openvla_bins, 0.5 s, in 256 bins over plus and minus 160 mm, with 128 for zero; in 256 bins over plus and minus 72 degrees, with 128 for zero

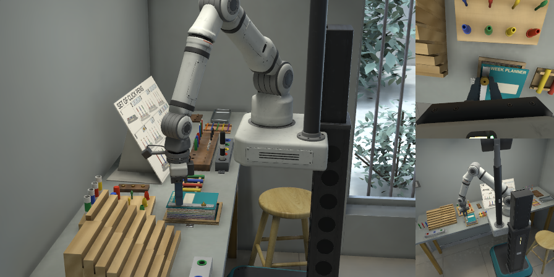R -84 176 1618, 1 95 32, -11 -32 94, 18. Base. Camera 1531, 0 -95 -32

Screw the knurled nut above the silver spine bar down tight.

128 128 128 128 222 159 0 128 128 128
